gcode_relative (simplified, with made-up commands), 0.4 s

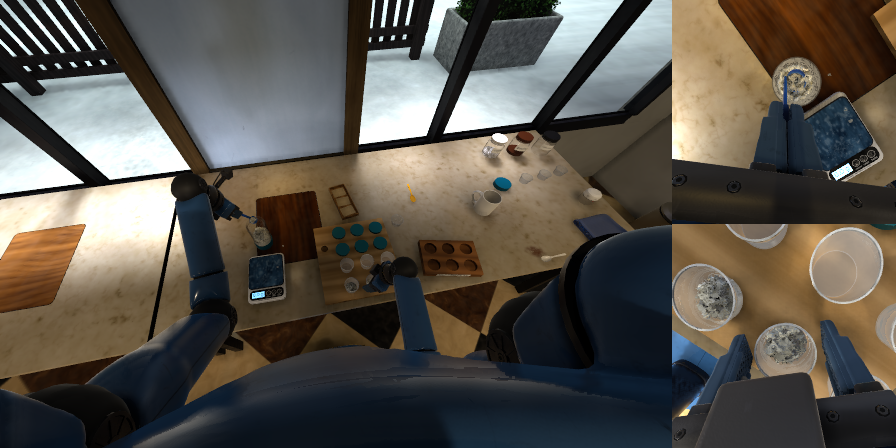R 381 -200 48, 24 24 -94, 70 -71 -1, 66. L 619 230 258, 30 -17 -94, -71 -70 -10, 6. Base. Head -10 57. Camera 99 -12 922, 53 -10 -84, -18 -98 0

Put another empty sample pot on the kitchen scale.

T1 G91 G1 X-1.0 Y-1.8 Z21.5
T2 G91 G1 X0.0 Y0.0 Z0.0 A0.0 B0.0 C0.0 S0.0
